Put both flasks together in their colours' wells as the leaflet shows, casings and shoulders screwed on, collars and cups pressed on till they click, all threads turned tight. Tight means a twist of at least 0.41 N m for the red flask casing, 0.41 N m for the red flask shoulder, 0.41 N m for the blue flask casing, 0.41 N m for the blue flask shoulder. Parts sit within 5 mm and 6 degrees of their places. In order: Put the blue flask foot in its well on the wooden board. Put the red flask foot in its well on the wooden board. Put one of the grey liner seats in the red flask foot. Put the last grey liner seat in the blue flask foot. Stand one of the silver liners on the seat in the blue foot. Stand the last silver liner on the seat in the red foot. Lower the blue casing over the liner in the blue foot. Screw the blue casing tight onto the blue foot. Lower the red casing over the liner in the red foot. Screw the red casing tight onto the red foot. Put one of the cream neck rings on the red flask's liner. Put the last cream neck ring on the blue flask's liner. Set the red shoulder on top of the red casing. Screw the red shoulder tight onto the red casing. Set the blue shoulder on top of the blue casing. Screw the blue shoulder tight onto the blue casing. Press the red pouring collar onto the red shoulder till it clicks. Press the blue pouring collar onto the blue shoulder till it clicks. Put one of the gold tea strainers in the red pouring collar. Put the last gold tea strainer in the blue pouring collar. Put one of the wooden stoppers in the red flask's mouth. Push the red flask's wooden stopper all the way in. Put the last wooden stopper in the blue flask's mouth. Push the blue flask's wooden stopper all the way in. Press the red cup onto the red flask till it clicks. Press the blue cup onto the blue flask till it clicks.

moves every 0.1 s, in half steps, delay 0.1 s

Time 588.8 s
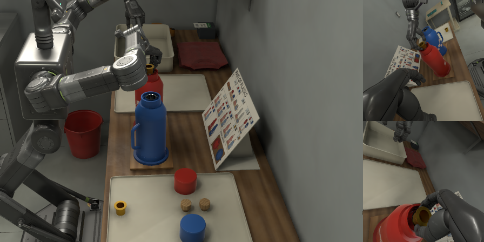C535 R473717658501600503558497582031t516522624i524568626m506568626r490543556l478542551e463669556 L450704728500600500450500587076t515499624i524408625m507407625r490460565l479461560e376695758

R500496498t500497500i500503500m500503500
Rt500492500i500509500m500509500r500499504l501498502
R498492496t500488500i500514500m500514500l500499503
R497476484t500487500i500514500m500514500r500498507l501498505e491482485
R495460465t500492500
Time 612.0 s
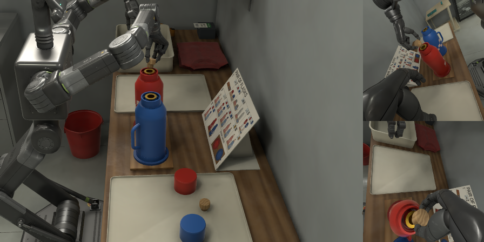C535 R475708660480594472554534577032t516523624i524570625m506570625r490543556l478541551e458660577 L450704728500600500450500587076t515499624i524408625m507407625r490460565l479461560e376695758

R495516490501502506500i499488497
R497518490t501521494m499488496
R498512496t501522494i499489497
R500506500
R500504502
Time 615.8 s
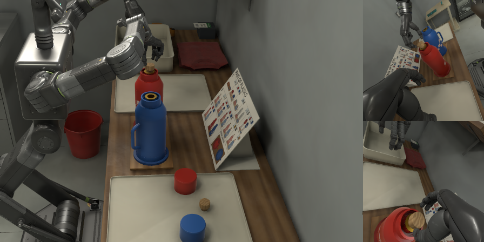C535 R474708658497600501558501582050t515514624i524579625m506580626r490541565l478539558e459659558 L450704728500600500450500587076t515499624i524408625m507407625r490460565l479461560e376695758

Rr500499501
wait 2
R500500498t500506500i500494500m500494499
Rt500511500i500489500m500488499
Rt500512500i500488500m500488500
Rt500511500i500488500m500488500
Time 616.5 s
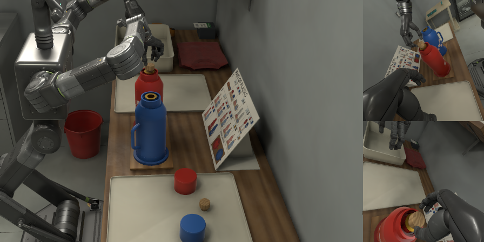C535 R474708658497600501558501582031t515523624i524569625m506570625r490540566l478539559e459660558 L450704728500600500450500587076t515499624i524408625m507407625r490460565l479461560e376695758

Rt500510500i500495500m500493500
Rt500503500i500495500m500495500
R498500496t500504500i500497500m500497500
R498500496500498500500t501504499i499497499m500498499
Rt502517494i498491497m500492496r500501498l501500498
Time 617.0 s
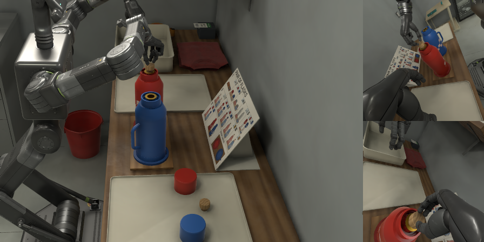C535 R474708658497600501557501582014t515532624i524561625m506561625r490540566l478539559e459660558 L450704728500600500450500587076t515499624i524408625m507407625r490460565l479461560e376695758

R500500498t500503499i500498500m500498500r500501500l501500500
R500506498t501511496i499495498m500495498r500500498l501500499
R498512498t502517493i499492497m499492497r500500497l500500497
R498516496t499493502i501504501m500503501r500500501l500500501
R498516496t499488504r500500502
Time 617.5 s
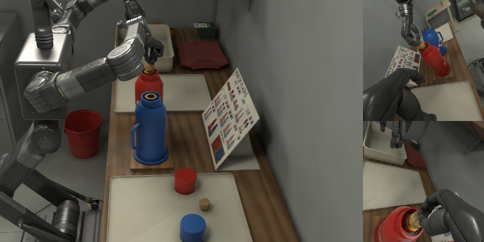C535 R474710658498600501557501582000t516546620i523554623m505553622r490540563l479540557e459660558 L450704728500600500450500587076t515499624i524408625m507407625r490460565l479461560e376695758

R498522496i501507503r500500502l500500502e502502504
R498530496t499487504i501507503m501504502r500500501l500500501
R500536496t499486504i501506502m501504502
R501538494t499483505i501506502m501504503
R501534494t498481505m500505503
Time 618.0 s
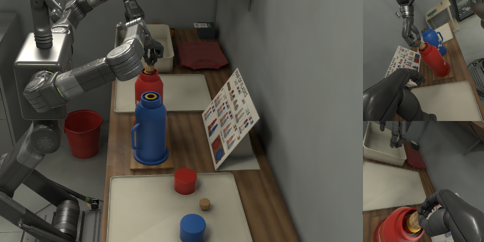C535 R474711658498600502557499582001t516543621i524561626m506558623r490540566l479539560e460661558 L449704728500600500450500587076t515499624i524408625m507407625r490460565l479461560e375695758

R501526494t498480506m500506504
R501512494t498481504i500499499m500508504
R499504494t498481504i499497499m500508504
R498498496t498483503m500507503
R500490496t499488502
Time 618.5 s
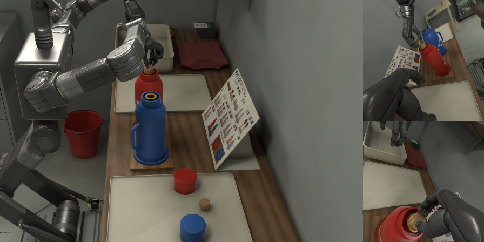C535 R474712658498600501557501582023t514523626i524561626m506562626r490540566l479539560e460661558 L450705728500600500450500587076t515499624i524408625m507407625r490460565l479461560e376695758

R500490496t501503500
Rt501511498m500499500
Rt501512498m500496498
Rm500496498
R500494496t500501499i500502500m500500499
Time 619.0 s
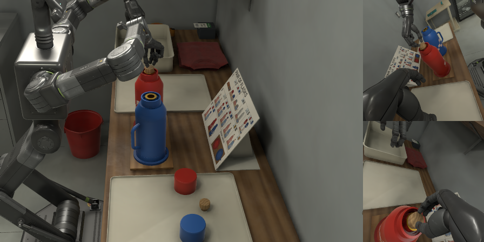C535 R474711658497600501557501582016t515531625i523561626m506562626r490540566l479539560e459661558 L450704728500600500450500587076t515499624i524408625m507407625r490460565l479461560e376695758

R505478484500502500500t500493500i500508500m500507500
R513466465t500487500i500513500m500513500
R528476434500504500500t500484500i500517500m500516500e489496445
R538496407500508500500t500484500i500516500m500516500
R545508393500508500500
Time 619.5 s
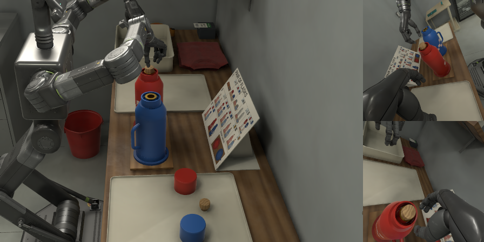C535 R479706646498600501560501580048t515516625i523579626m506579626r490540566l479539560e457660547 L450705728500600500450500586076t515499624i524408625m507407625r490460565l479461560e376695758

R545512391500508500500
R545512395500508500500e479524418
R545510393500510500500e474522424
R545510395498508498500e472524427
R545516395498508498500e470530429
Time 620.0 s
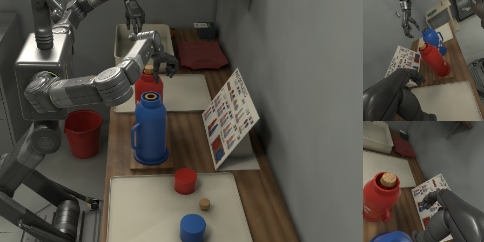C535 R491709618498600501566500575059t515510625i523584626m506584626r490540566l479539560e452668525 L450704728500600500450500587076t515499624i524408625m507407625r490460565l479461560e376695758

R543526397500508500500e471534437
R543536399500508500500
R540548405498508500500
R540558411498508500500
R537564415500506500500
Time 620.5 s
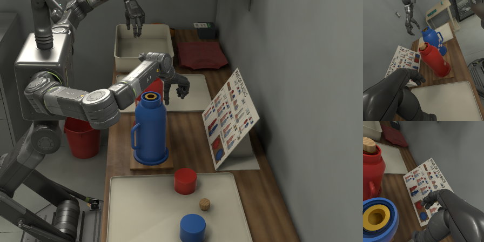C535 R502720593498600501571501570059t515510625i523584626m506584626r490540566l479539560e444678510 L450704728500600500450500587076t515499624i524408625m507407625r490460565l479461560e375695758

R535568417500506498500e475540464
R535570415500506498500e476534470
R535570415500506500500e476532472
R535568417500508500500
R537570417498508498500
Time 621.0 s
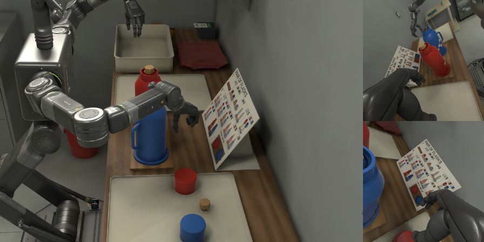C535 R512739572499600501575500566059t515510625i523584626m506584626r490540566l479539560e438688501 L450704728500600500450500587076t515499624i524408625m507407625r490460565l479461560e375695758

R535570417498506498500
R535568417500506500500
R535568417500506500500
R537570417500506498500
R537570417500508498500e500526500
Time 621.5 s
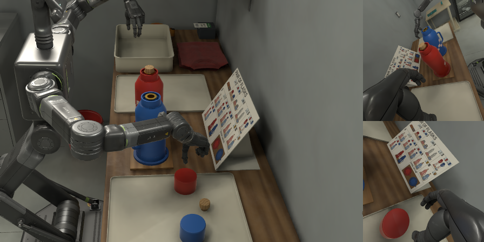C535 R521757550499600500578500562059t515510625i523584626m506584626r490540566l479539560e436697499 L450704727500600500450500587076t515499624i524408625m507407625r490460565l479461560e375695758

R535570417498508498500e506526504
R535566421498506498500e509530509
R532564426500506500500e517534515
R523554446500504500500
R513544467
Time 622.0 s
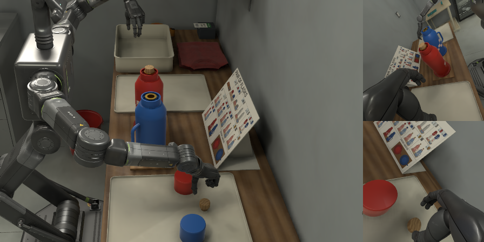C535 R530773532499600501582500558059t515510625i523584626m506584626r490540566l479539560e438703501 L450704727500600500450500587076t515499624i524408625m507407625r490460565l479461560e376695758

R505524486498502498500
hold
hold
R498498500500500500500
hold
R500502500t500502500i500498500m500497500
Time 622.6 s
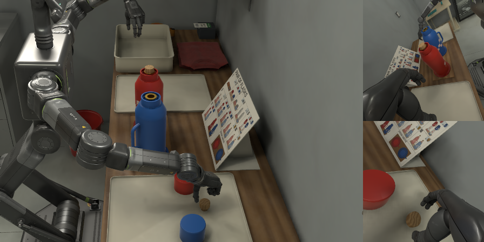C535 R531778529500600500582500557059t515510625i523584626m506584626r490540566l479539560e439706502 L450704727500600500450500587076t515499624i524408625m507407625r490460565l479461560e375695758

R500510500i500499500m500498500
R500522502t501508499i500496500m500495499r500500498l500500498
R500530502t500500499i500500499m500499500r499500500l500499500
R500530500t500507499i500496499m500496499r500500499l500500499
R500528498t500498500i501500500m500501500r500500501l500500501
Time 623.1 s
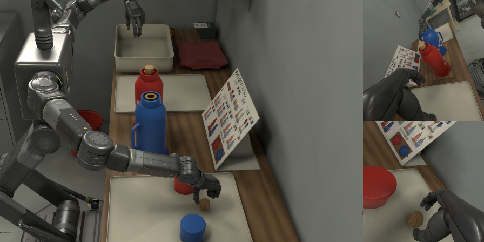C535 R531783529500600500582500557052t515514624i523581625m506580625r490540565l478539559e440710504 L450704727500600500450500587076t515499624i524408625m507407625r490460565l479461560e375695758

R500526500
R498516500i500501500
R498504500
hold
hold
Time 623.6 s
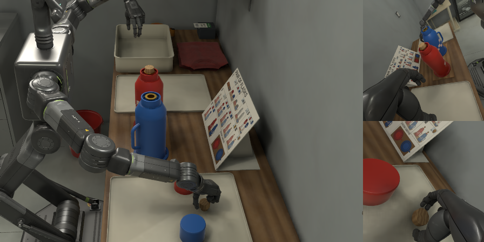C535 R531787529500600500582500557053t515513624i524581625m506581625r490540566l478539560e441712505 L450704727500600500450500587076t515499624i524408625m507407625r490460565l479461560e375695758

hold
hold
R500498500
R500498502
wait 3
Rt500506500i500494500m500495500
Rt500512500i500489500m500489500
Rt500512500i500488500m500488500
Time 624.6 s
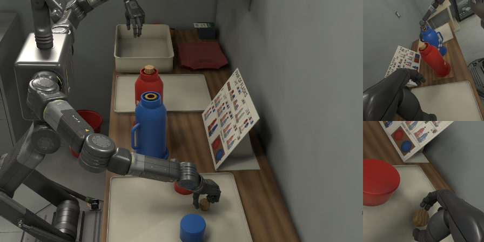C535 R531787530500600500582500557047t515516624i524578625m506578625r490540566l478539560e441712505 L450704727500600500450500587076t515499624i524408625m507407625r490460565l479461560e375695758

Rt500511500i500489500m500488500
Rt500499500i500498500m500498500
Rt500507498m500498498r500500499l501500499
Rt501516496i499496499m500496497r500500497l501500497
Rt502521495i499493498m500493497
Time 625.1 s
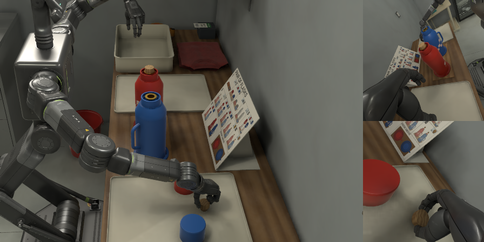C535 R531787530500600500582500557033t515523624i524571625m506571625r490540565l479539559e441712505 L450704727500600500450500587076t515499624i524408625m507407625r490460565l479461560e375695758

Rt502518495m500491497r500500497l501500497
Rt502519495i499489497m500489497r500500497l501501498
Rl501501498
Rr500500497l500500498
Ri498490498l500500498
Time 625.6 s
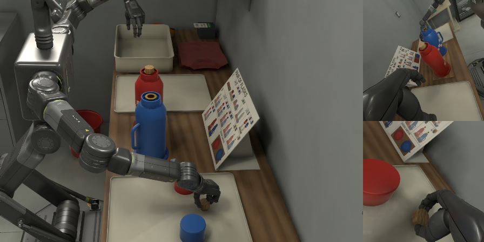C535 R531787530500600500582500557032t515524624i524570625m507571625r490540561l479540555e441712505 L450704727500600500450500587076t515499624i524408625m507407625r490460565l479461560e375695758

Rr500501497l500500498
R498484502
R496458506r500501498l500501498
R486432519498500502500e488456481
R472418542497500506500e484444479
R461414559495500508500r499501499l500501499e482444480
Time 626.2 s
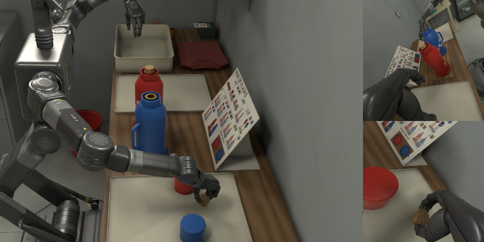C535 R530780531500600499582501557032t515524624i524570625m507570625r490541557l479541552e439707502 L450704727500600500450500587076t515499624i524408625m507407625r490460565l479461560e375695758

R456416567495500508500e487448487
R456420568495500508500
R456422568495500508500r500502499
R456420568495500508500
R456420568495500510500
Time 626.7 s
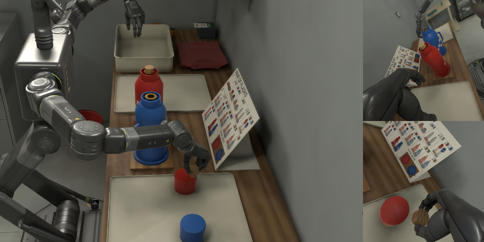C535 R519759548494600495582508557032t516524624i524570625m507570625r490542556l478542551e436694499 L450704727500600500450500587076t515499624i524408625m507407625r490460565l479461560e376695758

R456420570495500510500
R456420570495500508500e513454517
R456418570495498508500
R456420569495498508500
R456422569495500510500
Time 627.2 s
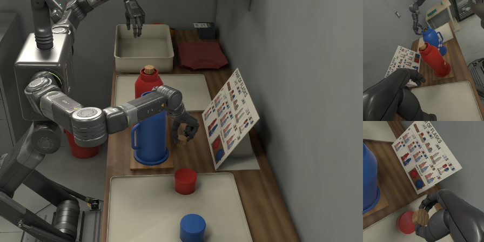C535 R507738566487599490581516556032t516524624i524570625m507570625r490543556l478542551e438684502 L450704727500600500450500587076t515499624i524408625m507407625r490460565l479461560e376695758

R456422569495500508500
R456420569495500508500
R454420568495500508500e518444544
R454422568495500510500
R454428570495500510500
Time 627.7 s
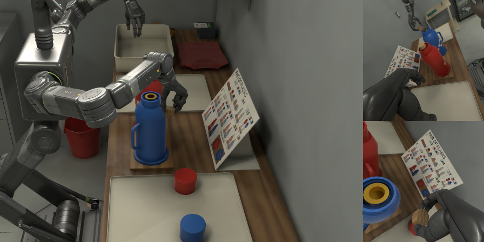C535 R494715586480597485580525555032t516524624i524570625m507570625r490543556l478542551e444669514 L450704728500600500450500587076t515499624i524408625m507407625r490460565l479461560e376695758

R451440576495500510500
R447458582495500510500e521454564
R454484570495500508500e517466556
R470510546498500504500e513486535
R484522521500500504500
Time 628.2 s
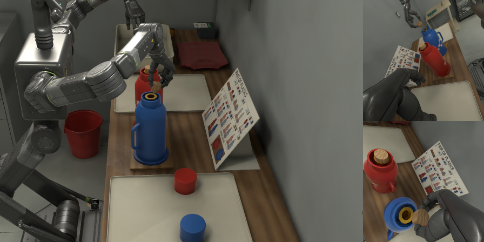C535 R482705604473594481578533554032t516524624i524570625m507570625r490543556l478542551e449660527 L450704728500600500450500587076t515499624i524408625m507407625r490460565l479461560e375695758

hold
hold
hold
R498498500
R496504500t502521494i499488497m499488496
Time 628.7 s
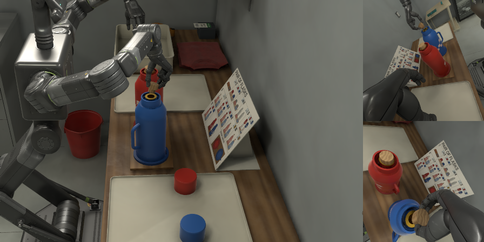C535 R480707607472594481577534554032t516524624i524570625m507570625r490543556l478542551e450660529 L450704727500600500450500587076t515499624i524408625m507407625r490460565l479461560e376695758

R492514495500500502500
R493518491502502504500
R497516494
R502510498
R504506500
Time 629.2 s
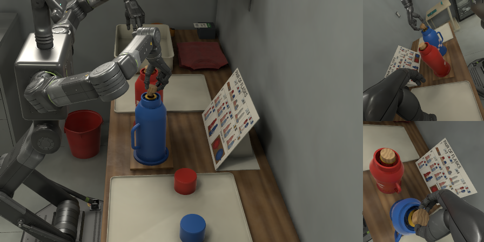C535 R479711607470593481577536553031t516524624i524570625m506570625r490543556l478542551e450662527 L450704728500600500450500586076t515499624i524408625m507407625r490460565l479461560e376695758

R504504502
R504504500
R504504500
R502504498
R498502498503500494500
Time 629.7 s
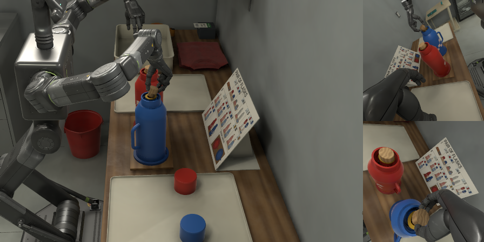C535 R480712608470593481577536553031t516524624i524570625m506570625r490543556l478542551e451662528 L450704728500600500450500586076t515499624i524408625m507407625r490460565l479461560e376695758

R495500494509500485500
R489500491516500477500
R485500487520500472500
R485500487520500472500
R485502487518500473500e468510453
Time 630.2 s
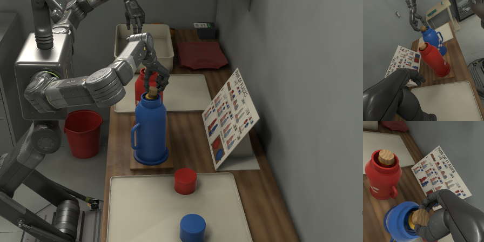C535 R479713607487599493581515556031t516524624i524570625m506570625r490543556l478542551e445665518 L450704728500600500450500587076t515499624i524408625m507407625r490460565l479461560e376695758

R489504491514500481500
hold
R500506498
hold
R500504496500500500500
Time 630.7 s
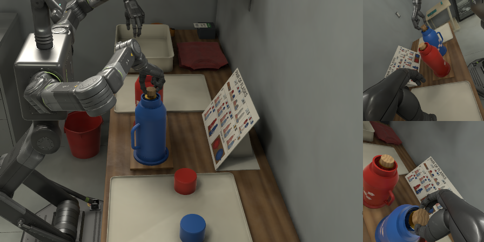C535 R477713606498600500582501557031t516524624i524570625m506570625r490543556l478542551e442666514 L450704728500600500450500587076t515499624i524408625m507407625r490460565l479461560e376695758

hold
hold
hold
R500500498t501511498i499494499m500494499
R500496498t500501500i500499500m500499500
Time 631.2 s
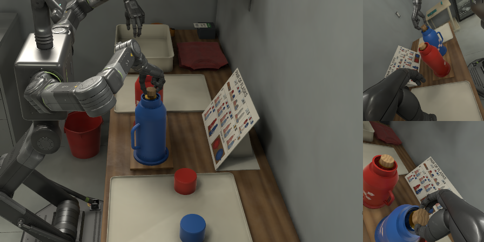C535 R477713606498600501582501557031t516524624i524570625m506570625r490543556l478542551e442666513 L450704728500600500450500587076t515499624i524408625m507407625r490460565l479461560e376695758

Rt500499500i500501500m500501500
R502494498t500499500i500502500m500502500
R502488498t500499500i500502500m500502500
R500480500t500498500i500503500m500503500
R500478500t500493500i500507500m500507500r500498504l500499503
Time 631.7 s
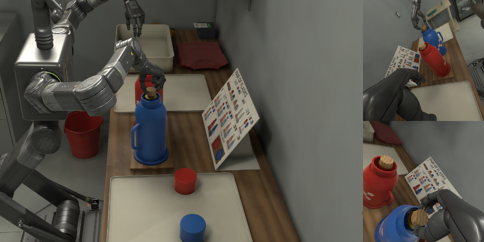C535 R478711606498600500582501557036t516521624i525573625m506573626r490543556l478542551e442665514 L450704728500600500450500587076t515499624i524408625m507407625r490460565l479461560e376695758

R500478500r500499503
Ri499504500r500498507l501498506
R500494498r500499504l500499503
Rr500500504l500500503
Rr500500502l500500502
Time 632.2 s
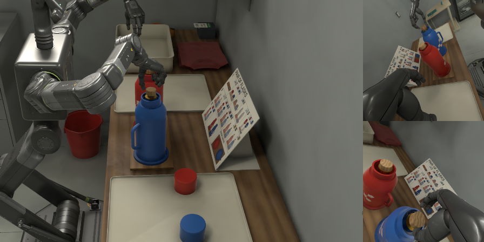C535 R478708606498600500582501557050t515515624i524579625m506579626r490541562l478540556e442664514 L450704728500600500450500586076t515499624i524408625m507407625r490460565l479461560e376695758

Rr500500502
Rr500500502
R502500496r500500502l501500501
Rr500499501
Rr500499501
Rl500499501
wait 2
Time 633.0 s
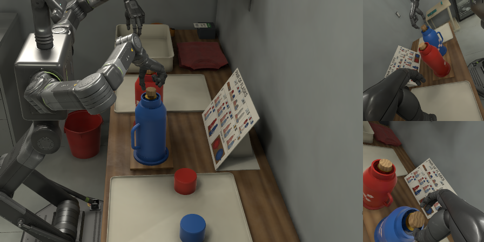C535 R478708606498600500582501557050t516514624i524579625m506579626r490540566l479539560e442664514 L450704728500600500450500587076t515499624i524408625m507407625r490460565l479461560e376695758

Rt499506500i500494500m500494500
R500500496t499511500i500489500m500488500
Rt500512500i500488500m500487500
Rt500511500i500487500m500487500
Rt500510500i500494500m500494500
Rt500503500i500494500m500495500
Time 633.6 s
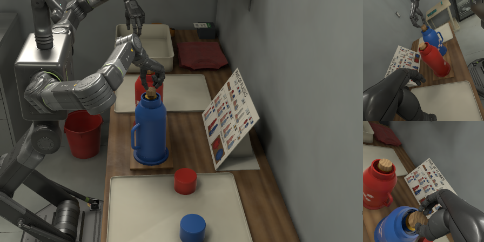C535 R478708606498600500582501557021t515528624i524564626m506564626r490540566l478539560e442664514 L450704728500600500450500586076t515499624i524408625m507407625r490460565l479461560e376695758

Rt500503500
Rt500503499i500496499m500496499
Rt501514496i499492498m500492497r500500498l500501498
R500502496t500502499i500499499m500499499r499500500l501500500
R500506496t500498501i500503500m500502500r500500501
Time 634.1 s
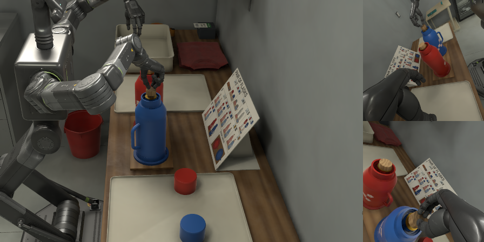C535 R478709606498600500582501557001t516539622i523556624m506556624r490540565l479539558e442664514 L450704728500600500450500586076t515499624i524408625m507407625r490460565l479461560e376695758

R500512496r500500501l500500501
R500514498i500502501m500502501
R498520498t500498501
R500526496t500498501
R500530496t500498501i500501501m501502501
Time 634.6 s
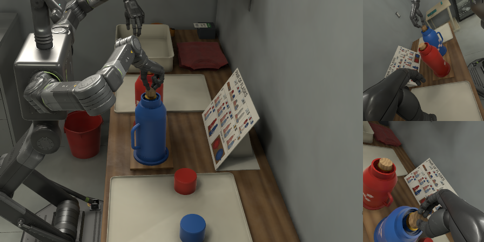C535 R478710606499600501582500557009t515535624i523559625m506559625r490540566l478539559e442665514 L449704728500600500450500587076t515499624i524408625m507407625r490460565l479461560e376695758

R500530496t500497501i501502501
R500530496m501503501
Rm500502501
hold
R500516496t500496501i500503501
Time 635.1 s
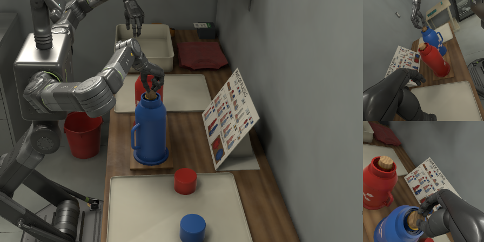C535 R478712606499600501582500557010t515535624i524559625m507560625r490540566l478539559e442666513 L449704728500600500450500587076t515499624i524408625m507407625r490460565l479461560e376695758

R500506496498498504500e498494502
R500496498
R500490498t500496501
R498488498t500501500i501502500
Ri500499499m500499499
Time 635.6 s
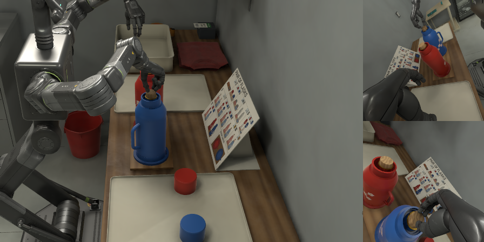C535 R478711606497600500582502557016t515531625i524562626m507561626r490540566l478539559e442665514 L450704728500600500450500586076t515499624i524408625m507407625r490460565l479461560e376695758

hold
Rm500499500
R502498496t500498499i500502500m500502500
R511494487500502500500t500492499i500508500m500508500
R520496474500506500500t500487500i500513500m500513500
R530524456500510498500t500483500i500516500m500517500
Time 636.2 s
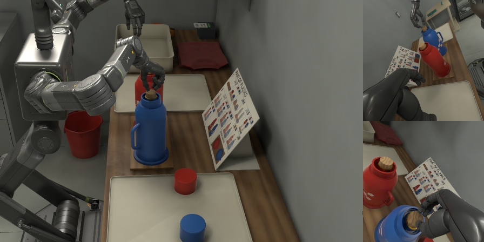C535 R479710605498600500582502557017t515530624i524563625m507563625r490540566l478539559e442665513 L450704728500600500450500587076t515499624i524408625m507407625r490460565l479461560e376695758

R539558445500512498500t500482500i500517500m500518500
R543578439500512500500t500482500i500518500m500518500
R545578440500512500500t500482500i500518500m500517500e488540471
R547578440500512498500t500482500i500518500m500517500
R547580440500514498500t500484498i500515499m500516500
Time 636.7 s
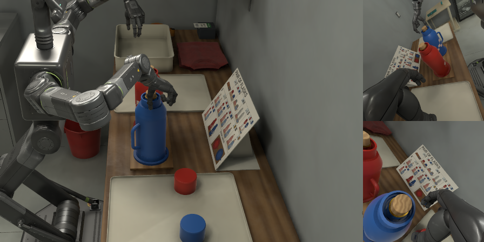C535 R490726590498600500588502548077t515501625i524594626m507593625r490540566l478539559e438676504 L450704727500600500450500587076t515499624i524408625m507407625r490460565l479461560e376695758

R545580440500514498500t500490498
R545580438500512498500
R545580438500512498500
R543578439500514498500e495526492
R543578439498514500500e500524496
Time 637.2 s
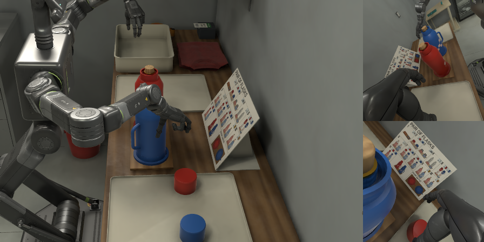C535 R502747575499600501593501537096t515488623i524605624m507606625r490540566l478539559e436687500 L450704728500600500450500586076t515499624i524408625m507407625r490460565l479461560e376695758

R545578440498512500500e502528496
R545576442500512498500
R541574445500512498500
R527558462500508498500
R516546479500504498500
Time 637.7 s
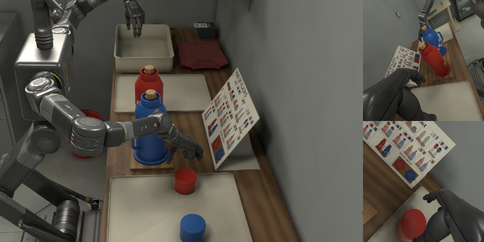C535 R512765561499600500596501528096t515488623i524605624m507606625r490540566l478539559e437693500 L450704728500600500450500587076t515499624i524408625m507407625r490460565l479461560e375695758

R505524492
hold
hold
hold
R500498498
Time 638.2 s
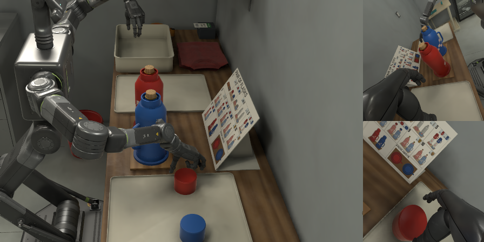C535 R514771559500600500597500526096t515488623i524605624m507606625r490540566l478539559e438696500 L450704728500600500450500587076t515499624i524408625m507407625r490460565l479461560e375695758

R500508498
R500526500500502500500
R500538502
R500540500
R500538498e513510511
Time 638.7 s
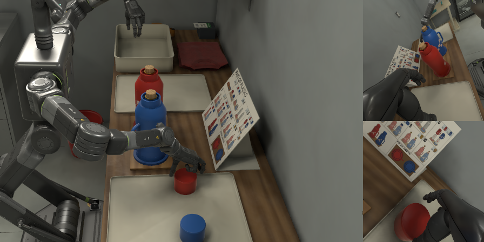C535 R514777559500600500597500525096t515488623i524605624m507606625r490540566l478539559e439698501 L450704728500600500450500587076t515499624i524408625m507407625r490460565l479461560e376695758

R500532498e507508507
R498522500
R498510500
hold
hold
